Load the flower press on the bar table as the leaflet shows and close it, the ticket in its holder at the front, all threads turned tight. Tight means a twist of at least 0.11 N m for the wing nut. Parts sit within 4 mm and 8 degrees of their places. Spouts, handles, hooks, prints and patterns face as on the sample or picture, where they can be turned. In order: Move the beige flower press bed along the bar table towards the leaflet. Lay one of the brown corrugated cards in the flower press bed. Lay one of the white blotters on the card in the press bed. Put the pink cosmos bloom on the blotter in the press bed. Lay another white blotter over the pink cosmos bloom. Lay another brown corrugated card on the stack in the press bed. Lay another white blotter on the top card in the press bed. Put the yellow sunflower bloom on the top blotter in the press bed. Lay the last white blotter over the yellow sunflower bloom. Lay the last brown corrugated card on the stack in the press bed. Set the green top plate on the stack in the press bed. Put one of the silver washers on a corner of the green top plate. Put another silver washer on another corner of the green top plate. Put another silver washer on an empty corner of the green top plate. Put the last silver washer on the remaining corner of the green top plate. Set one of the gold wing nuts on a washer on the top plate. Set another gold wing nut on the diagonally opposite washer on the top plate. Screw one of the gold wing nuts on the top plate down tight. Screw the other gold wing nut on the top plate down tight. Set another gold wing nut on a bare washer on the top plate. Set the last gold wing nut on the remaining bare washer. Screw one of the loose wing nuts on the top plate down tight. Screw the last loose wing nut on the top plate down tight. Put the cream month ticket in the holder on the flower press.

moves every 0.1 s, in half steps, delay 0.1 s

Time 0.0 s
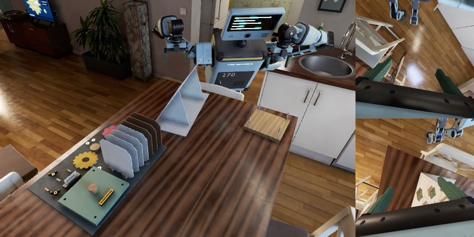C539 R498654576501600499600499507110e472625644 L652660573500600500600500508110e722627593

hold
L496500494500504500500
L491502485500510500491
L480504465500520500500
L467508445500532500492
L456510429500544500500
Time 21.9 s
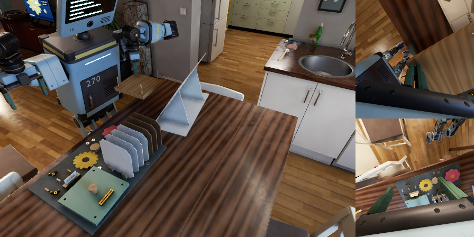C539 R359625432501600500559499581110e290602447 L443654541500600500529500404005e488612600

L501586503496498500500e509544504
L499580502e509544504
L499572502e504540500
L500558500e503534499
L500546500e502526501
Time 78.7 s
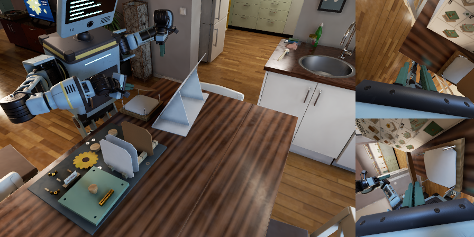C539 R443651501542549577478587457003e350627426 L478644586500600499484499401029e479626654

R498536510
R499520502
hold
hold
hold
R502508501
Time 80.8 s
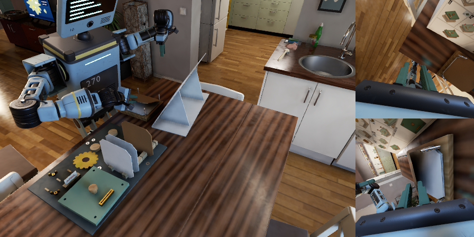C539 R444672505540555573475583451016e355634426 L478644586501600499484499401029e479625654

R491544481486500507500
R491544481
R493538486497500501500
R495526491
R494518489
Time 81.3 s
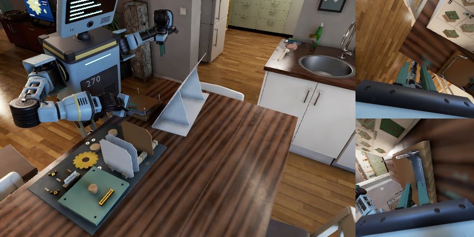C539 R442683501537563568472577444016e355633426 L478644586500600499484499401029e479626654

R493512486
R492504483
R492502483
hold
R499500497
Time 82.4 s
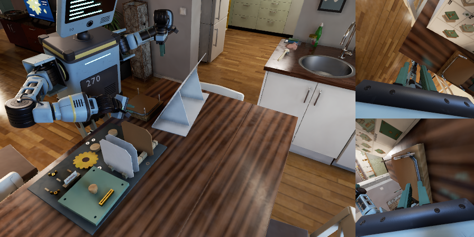C539 R440681497537563568471577443016e351633426 L478644586501600499484499401029e479625654

R503420462489500506500
R505426441482500512500
R508436425477502512500
R508446414475502513500
R506450409474502515500
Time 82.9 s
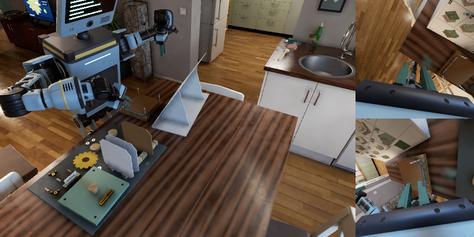C539 R441661482533575557465566433016e349621427 L478644586500600499484499401029e479625654

R507452407471500516500e517452516
R509460404470500515500e524452519
R508470399469502517500
R508478395470502515500
R509484393471502516500
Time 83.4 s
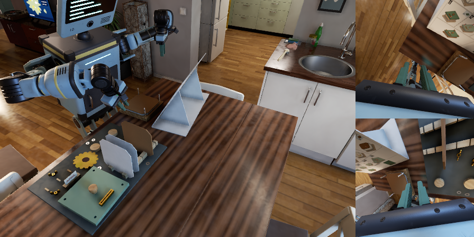C539 R443650455520592534456540420016e354610431 L478644586501600499484499401029e479625654

R510492391474502515500
R511498392475502513500
R510504391475500513500
R510508391475500513500
R511512398477502512500
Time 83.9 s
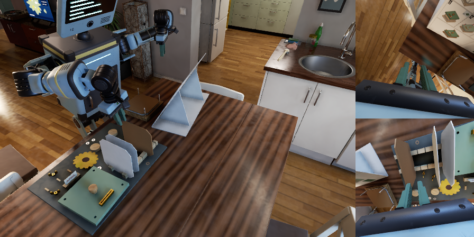C539 R445648426508599512451514414016e364606436 L478644586501600499484499401029e479625654

R510512411483502510500
R508510436486500507500
R504508460489500504500
R502506481
hold
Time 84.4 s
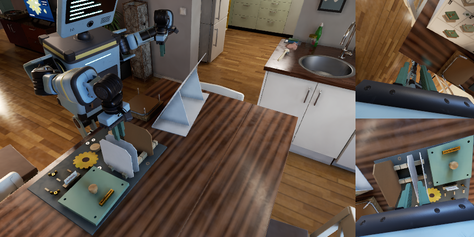C539 R446650408501600499449500414016e377609441 L478644586501600499484499401029e479625654

R501502498
hold
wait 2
R498506506
R495514511
R494524513
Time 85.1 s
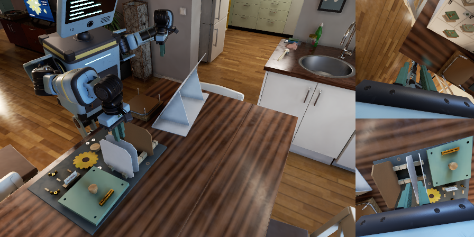C539 R446651408501600499450499414016e377609441 L478644586500600499484499401029e479625654

R495532511e483502488
R497530507
R498520504
R499512502
hold
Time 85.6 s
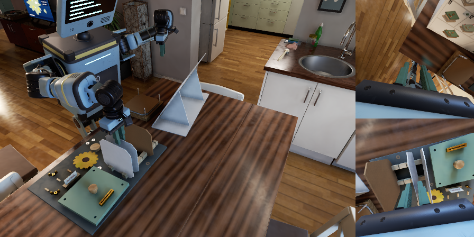C539 R445657410501600499449499414016e372610438 L478644586500600499484499401029e479625654

hold
R500500500500498500497
hold
R500500500500500500497
hold
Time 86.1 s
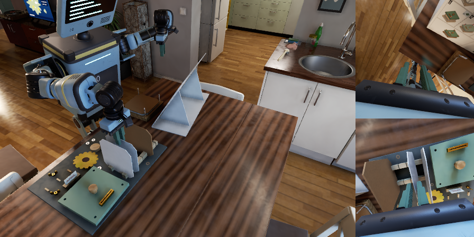C539 R445658410501600499450499413010e372610438 L478644586500600499484499401029e479625654

R500500500500500500497
hold
R500500500500500500497
hold
hold
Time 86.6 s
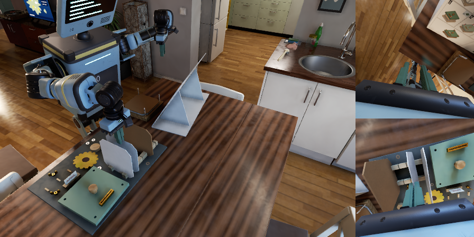C539 R445658410501600499450499413001e372610438 L478644586500600499484499401029e479625654

R500486500
R500470500
R493448506
R481436514503500499500
R460440527511500494500
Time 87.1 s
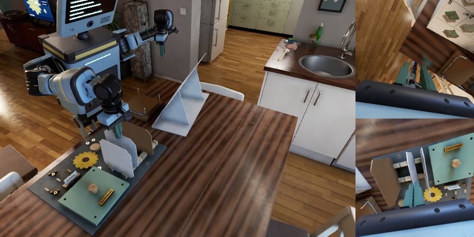C539 R444650411501600499450499413001e373608439 L478644586500600499484499401029e479625654

R439460541519500491500
R423478552523498488500
R416488560525498487500e380506466
R414490563526498485500
R416492569526500485500
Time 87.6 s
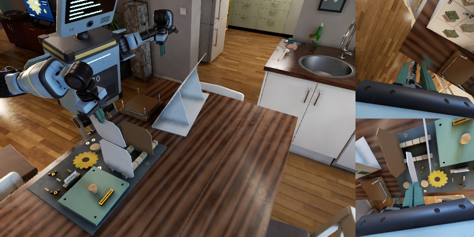C539 R425641424511598517452521415001e349605432 L478644586500600499484499401029e479625654

R429498579530500487500
R446500590532498486500
R477508599533498484500
R507514605533498484500e469526496
R534516604530498485500e497512497
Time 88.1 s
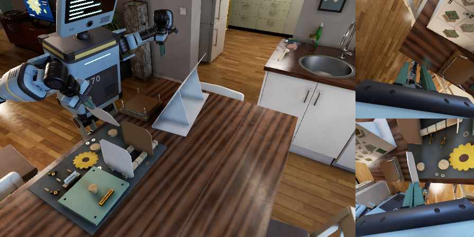C539 R412641448525587543458550424001e325614428 L478644586500600499484499401029e479625654

R551518600528498486500
R556520598527498488500
R557518596526500485500
R555520595526500485500
R555520595525498487500e552512496
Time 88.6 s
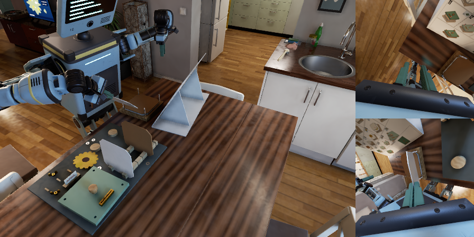C539 R426646475535570563468572438001e330617427 L478644586501600499484499401029e479625654

R558520594525498487500e555510498
R556522593525500487500
R549528584524500489500
R540536569522500490500
R526536541514500493500
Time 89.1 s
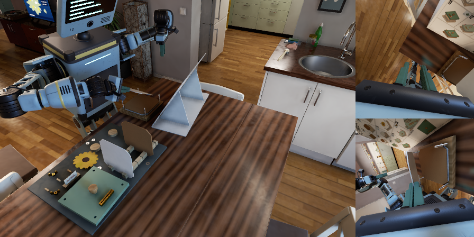C539 R440653499541550577477587456001e345622426 L478644586501600499484499401029e479625654

R512530518
R505518504
hold
hold
hold
R501514503
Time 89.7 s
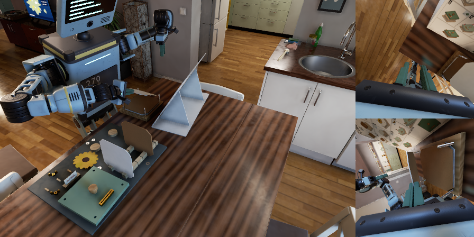C539 R442658503542546579479589459001e350627426 L478644586501600499484499401029e479625654

R502530505
R503544508
R505550509498502499500
R506542511
R506526511500500500515
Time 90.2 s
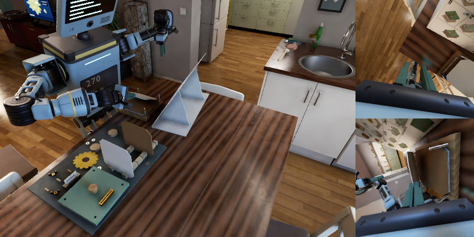C539 R443667504542546578479589459001e352631426 L478644586500600499484499401029e479625654

R503512508
hold
hold
R500500500498500499500
R500502500489500506500
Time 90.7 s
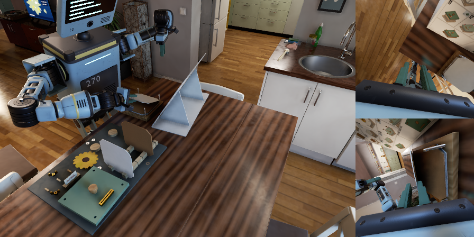C539 R444670506542546578479589459016e353633426 L478644586501600499484499401029e479625654

R499508497480500511500
R496522489477500512500
R492538483480500511500
R491544481486500507500
R490542483e500502500
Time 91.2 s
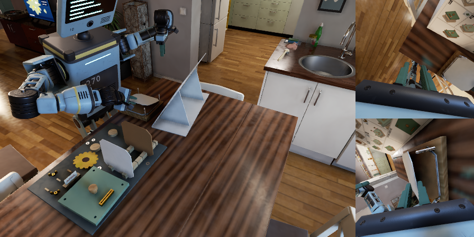C539 R443675504538561570472580446016e356624428 L478644586500600499484499401029e479625654

R493536486e497510497
R496526489e497514497
R494520489e493512497
R493510486e488508497
R491506485e486508496
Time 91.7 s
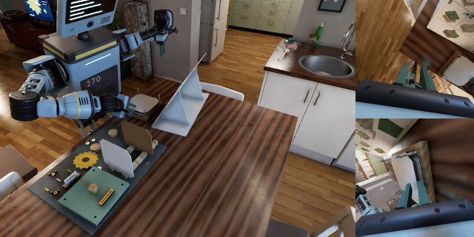C539 R441684500537563568472578444016e355626427 L478644586501600499484499401029e479625654

R492502483e486506496
Re490502498
R499500497
hold
hold
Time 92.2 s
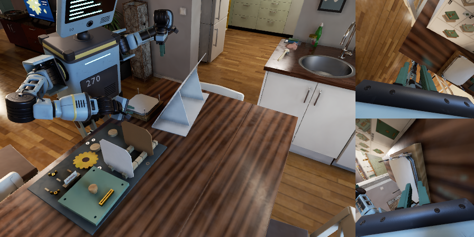C539 R439684497537563568472578444016e352627427 L478644586501600499484499401029e479625654

R499486497
R496468494500500500503
R488452477495500502500
R478448456489500506506
R465458429483502510500
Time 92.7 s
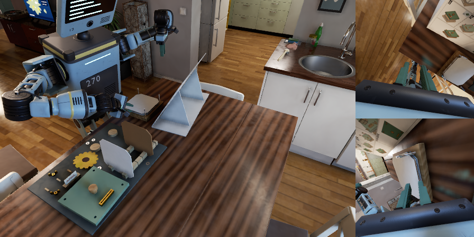C539 R438679495537564567471577443019e350624426 L478644586500600499484499401029e479625654

R454478409477502514506
R450494398472502514500
R449506396472502514505
R449512396474502515500e455490503
R449516396477502514504e460496502
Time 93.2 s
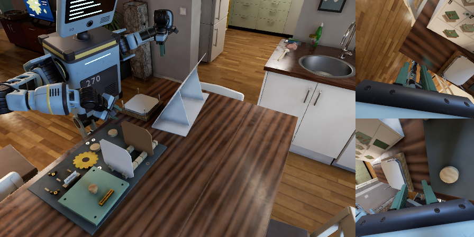C539 R426673470530581551462559429036e334618427 L478644586500600499484499401029e479625654

R450518398480500511500e462504501
R450522398483500510503e462508501
R451520396483502510500
R450522398483502510504
R449524400485502509500
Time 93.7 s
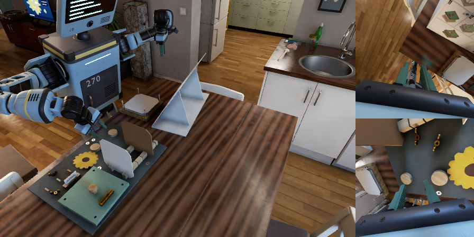C539 R412677442521591535455541420043e323619427 L478644586501600499484499401029e479625654

R451524401485500509504
R454522404483500510500
R459520413483502510500
R468514436488502508500
R480510461491500505500
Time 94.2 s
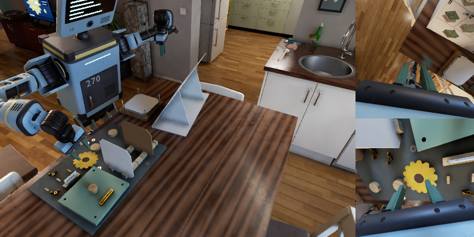C539 R399683416513597521451525416051e317623427 L478644586500600499484499401029e479625654

R493504482495500502500
R498502495
hold
hold
hold
R495504507500510500500
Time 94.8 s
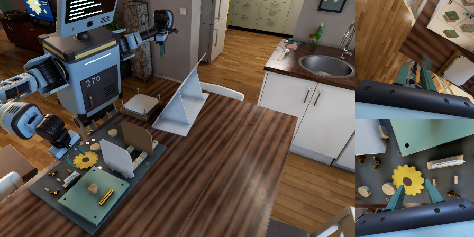C539 R396684410511598517450520416051e317624427 L478644586501600499484499401029e479625654

R490512513500518500500
R492524509500514500500
R497532503
R500528500
R500516500
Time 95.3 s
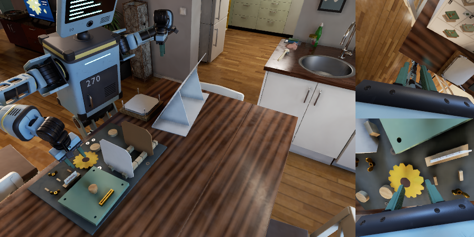C539 R394690412512598516443520421051e314626428 L478644586501600499484499401029e479625654

R503506503501500498500
R505500509506500496500
R505492509519500486500
R504488506534500476500
R502486501543500471500
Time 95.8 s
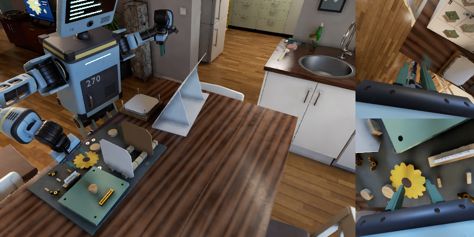C539 R395690414520595526445532423051e313627428 L478644586500600499484499401029e479625654

R498486499544500469500
R500484500544500469500
R499486497545500467500
R499488497542500468500
R499488497539500471500
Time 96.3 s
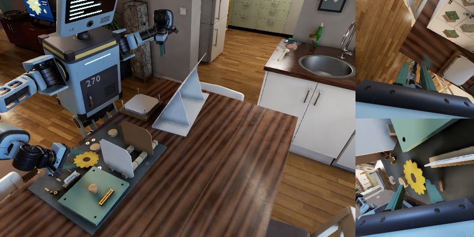C539 R395687413544566560461575446051e311634428 L478644586500600499484499401029e479625654

R501490498529500478500
R502492501519500486460
R501496503509500493460
R501500503503500499460
R500500500500500500471
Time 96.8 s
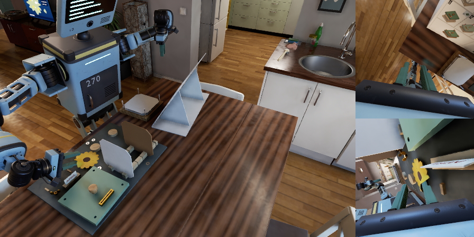C539 R395685413553546571474589462028e313638427 L478644586501600499484499401029e479625654

R500500500
hold
hold
hold
R500502500500500500497
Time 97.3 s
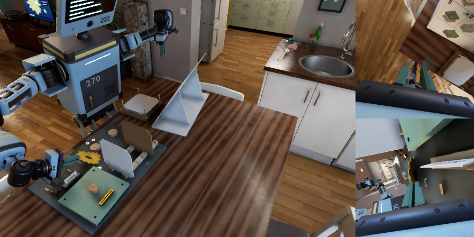C539 R395685413553546571474589462003e313638427 L478644586500600499484499401029e479625654

hold
R501494503
R501480503500500500509
R500454500
R500426500e490476502
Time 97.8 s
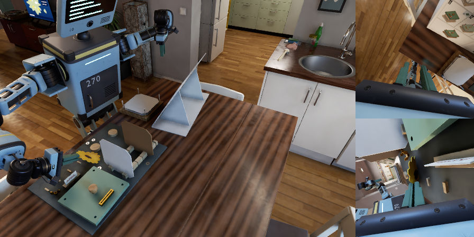C539 R395682414553546571474589463003e313637427 L478644586500600499484499401029e479625654

R502410505
R506410516
R517430536500498500500
R529456560
R540480580
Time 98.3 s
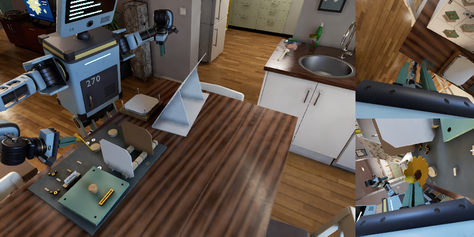C539 R398661419553546571474589462003e309632428 L478644586501600499484499401029e479625654

R544494591500500500500
R546502596499498502500
R547504598e507490499
R547504598
R548504597
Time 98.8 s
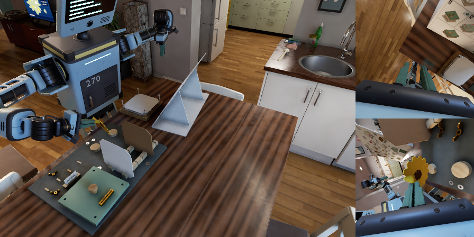C539 R411659445551547572474588461003e308631429 L478644586501600499484499401029e479625654

R548506597500500500500
R548504597499498502500
R548506597e552478490
R548506597e556474491
R548504597498500499500
